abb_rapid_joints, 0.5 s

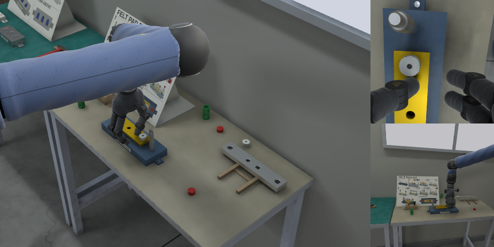R joints 91 43 -115 100 -67 -3 -10, 745 -292 71, -1 -1 -100, -91 41 1, 33, tips 0 -28 177, 15 27 178, -15 28 178. Torso joints 804. Base. Camera -421 -1037 1221, 71 33 -63, 42 -91 0
MoveAbsJ [91.4,43.2,-114.7,99.7,-67.2,-2.9,-10.1], vmax, fine, tool0;
g_MoveTo 32.9;
Set_thumb [0.0,-28.0,176.5];
Set_index [15.2,27.3,178.0];
Set_middle [-15.2,27.5,177.9];
Set_torso [804.4];
Set_base [0.0,0.0,0.0];

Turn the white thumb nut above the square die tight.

MoveAbsJ [92.4,47.1,-116.1,100.9,-66.3,-3.2,-13.0], vmax, fine, tool0;
g_MoveTo 25.1;
Set_thumb [0.0,-28.8,176.8];
Set_middle [-15.2,27.6,177.8];
Set_base [0.0,0.0,0.1];
